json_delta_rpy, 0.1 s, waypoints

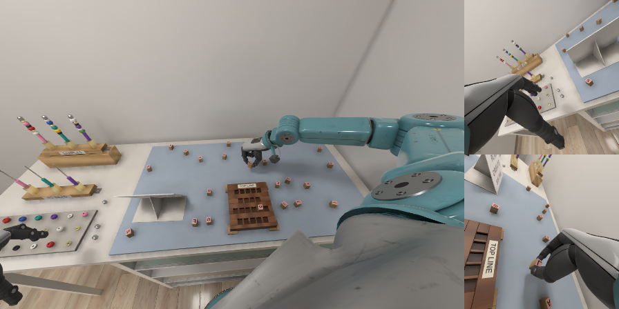R 438 -354 71, 0 0 -100, 93 37 0, 5, tips 15 31 124, 16 58 125, 6 44 64. L 428 256 160, 0 0 -100, -98 20 0, 96, tips 15 12 123, 21 -106 124, 4 -106 125. Base. Head -35 45. Camera 126 -47 550, 58 -41 -71, -57 -82 0

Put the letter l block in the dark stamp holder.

{"right": {"position": {"x": -14.6, "y": 10.4, "z": 7.7}, "rotation": {"roll": 0.2, "pitch": 0.1, "yaw": 17.0}, "grip": 0.00, "thumb": {"thumb_x": 2.1, "thumb_y": 16.3, "thumb_z": -5.3}, "index": {"index_x": 3.3, "index_y": -16.2, "index_z": -5.9}, "middle": {"middle_x": 0.0, "middle_y": 1.0, "middle_z": -0.7}}, "left": {"position": {"x": -0.2, "y": 0.0, "z": 0.4}}, "base": {"forward": 0.4, "left": 0.0, "turn_left": 0.0}, "head": {"pan": 0.1, "tilt": 0.0}}
